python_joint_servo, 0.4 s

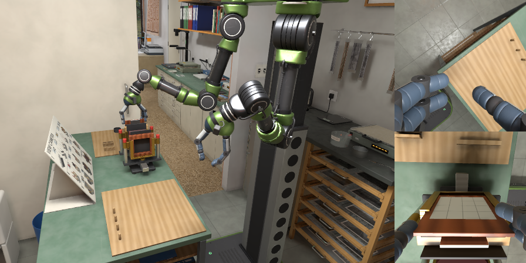R joints 23 9 105 19 -80 152, 539 -380 1092, -1 1 -100, -99 -12 1, 90, tips 0 -55 146, 12 45 147, -12 60 146. L joints 32 -5 138 46 -99 126, 432 328 1199, 26 1 -97, 74 -64 19, 25, tips 0 22 145, 12 -21 147, -12 -21 147. Torso joints 832. Base. Camera 780 1023 1605, -37 -85 -38, -92 38 4
right.servo_j([0.410, 0.157, 1.840, 0.339, -1.389, 2.660])
right.gripper.move(0.090)
right.move_thumb(0.000, -0.055, 0.146)
right.move_index(0.012, 0.045, 0.147)
right.move_middle(-0.012, 0.060, 0.146)
left.servo_j([0.563, -0.085, 2.400, 0.795, -1.729, 2.192])
left.gripper.move(0.025)
left.move_thumb(0.000, 0.022, 0.145)
left.move_index(0.012, -0.021, 0.147)
left.move_middle(-0.012, -0.021, 0.147)
torso.move(0.832)
base.move(0.000, 0.000, 0.000)

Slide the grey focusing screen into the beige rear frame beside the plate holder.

right.servo_j([0.412, 0.142, 1.815, 0.343, -1.350, 2.645])
right.gripper.move(0.075)
right.move_thumb(0.000, -0.045, 0.146)
right.move_index(0.012, 0.046, 0.147)
right.move_middle(-0.012, 0.044, 0.148)
left.move_thumb(0.000, 0.021, 0.145)
left.move_index(0.012, -0.020, 0.147)
left.move_middle(-0.012, -0.020, 0.147)
